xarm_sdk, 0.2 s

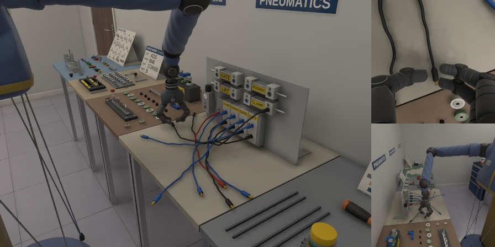R 724 -117 29, 3 4 -100, -84 55 0, 19, tips 0 -21 157, 15 20 159, -15 21 159. Base. Camera 41 -1212 639, 51 74 -43, 82 -58 -3
arm.set_servo_cartesian([724.3, -117.5, 28.6, -179.8, 3.1, -123.1])
arm.set_gripper_position(106)
arm.move_thumb(0.0, -20.9, 157.1)
arm.move_index(15.2, 20.4, 159.0)
arm.move_middle(-15.2, 20.7, 159.3)
base.move(0.0, 0.0, 0.0)

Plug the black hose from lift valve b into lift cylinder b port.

arm.set_servo_cartesian([723.7, -117.7, 34.6, -179.9, 2.9, -123.1])
arm.set_gripper_position(142)
arm.move_thumb(0.0, -24.7, 158.6)
arm.move_index(15.2, 23.1, 160.3)
arm.move_middle(-15.2, 23.4, 160.4)
